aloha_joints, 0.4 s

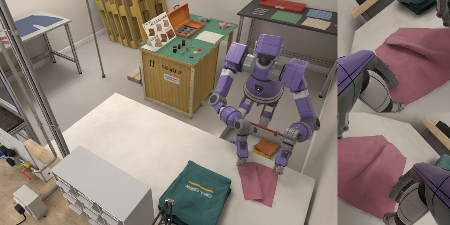R joints 78 2 -58 78 26 -71 29, 571 114 837, 0 0 -100, 87 49 0, 29, tips 15 25 124, 21 68 125, 4 68 125, -12 70 122. L joints 39 37 -6 111 28 -80 21, 514 297 836, 0 0 -100, -100 -7 0, 28, tips 15 -26 125, 21 -68 126, 4 -68 126, -13 -69 122. Torso joints 413. Base. Camera 1580 289 2067, -62 -42 -67, -55 83 -2
[0.675, 0.643, -0.110, 1.946, 0.485, -1.390, 0.373, 0.29, 0.015, -0.026, 0.125, 0.021, -0.068, 0.126, 0.004, -0.068, 0.126, -0.013, -0.069, 0.122, 1.353, 0.042, -1.020, 1.353, 0.450, -1.233, 0.509, 0.30, 0.015, 0.025, 0.124, 0.021, 0.068, 0.125, 0.004, 0.068, 0.125, -0.012, 0.070, 0.122, 0.413, 0.000, 0.000, 0.000]

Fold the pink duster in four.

[0.664, 0.638, -0.114, 1.933, 0.475, -1.367, 0.371, 0.29, 0.015, -0.026, 0.125, 0.021, -0.068, 0.126, 0.004, -0.069, 0.126, -0.013, -0.068, 0.122, 1.341, 0.042, -1.024, 1.342, 0.440, -1.211, 0.508, 0.30, 0.015, 0.024, 0.124, 0.021, 0.068, 0.125, 0.004, 0.068, 0.125, -0.012, 0.070, 0.122, 0.413, 0.000, 0.000, 0.000]
